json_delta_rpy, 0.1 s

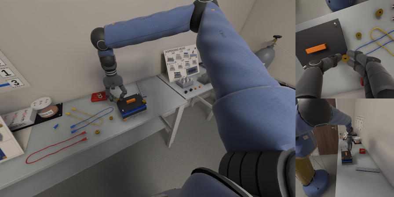R 704 -64 121, 0 0 -100, 23 97 0, 12, tips 0 -20 177, 15 14 178, -15 17 178. Base. Camera 134 -38 593, 69 -29 -66, -39 -92 0

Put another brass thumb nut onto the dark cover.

{"arm": {"rotation": {"roll": 0.0, "pitch": 0.0, "yaw": -10.2}, "grip": 0.00}}
